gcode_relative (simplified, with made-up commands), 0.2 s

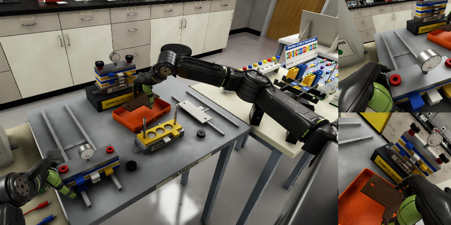R 689 -117 67, 0 0 -100, 100 2 0, 50, tips 15 2 125, 15 90 126, 6 45 63, -10 43 56, -22 42 51. L 576 267 23, -8 -50 -86, -99 15 0, 70, tips 15 12 123, 15 -104 124, 7 -43 74, -10 -40 66, -22 -39 59. Camera 127 369 564, 52 -61 -59, -72 -69 7

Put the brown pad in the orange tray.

T1 G91 G1 X-0.4 Y0.1 Z-6.8 A0.0 B0.0 C0.0 S35.0
